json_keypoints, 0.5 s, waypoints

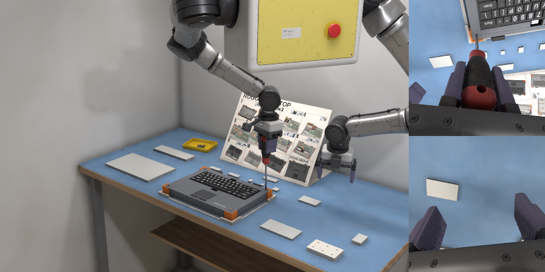R 172 -282 120, 14 -11 -98, -62 -79 0, 94. L 303 -89 197, 0 1 -100, 99 17 0, 31. Base. Camera -1161 608 829, 89 -29 -34, -31 -95 -1
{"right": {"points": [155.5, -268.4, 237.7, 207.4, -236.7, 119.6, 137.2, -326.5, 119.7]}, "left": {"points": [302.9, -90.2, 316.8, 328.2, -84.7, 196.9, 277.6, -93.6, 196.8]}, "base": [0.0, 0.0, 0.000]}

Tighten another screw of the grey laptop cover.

{"right": {"points": [155.1, -268.6, 237.9, 206.7, -236.8, 119.7, 136.7, -326.8, 119.9]}, "left": {"points": [302.3, -89.8, 314.8, 324.1, -92.8, 195.0, 282.5, -85.5, 194.6]}, "base": [0.2, 0.1, 0.000]}
